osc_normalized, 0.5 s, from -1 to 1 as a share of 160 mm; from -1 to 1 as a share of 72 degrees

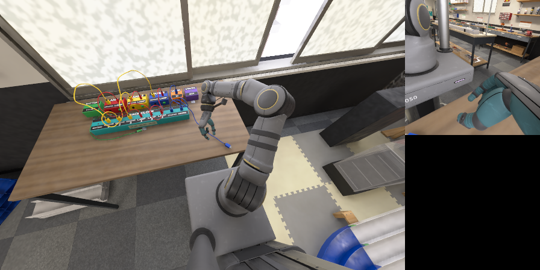R 332 32 76, -54 -30 -79, -51 86 2, 15, tips 13 20 105, 13 59 106, 5 37 62. Base. Camera 7 144 624, 52 -11 -85, -21 -98 0

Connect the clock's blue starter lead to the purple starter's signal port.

[0.043, -0.207, -0.126, -0.125, 0.150, 0.105, 0.62, 0.000, 0.000, 0.000, 0.000, 0.000, 0.000, 0.000, 0.000, 0.000, 0.000, 0.000, 0.000]
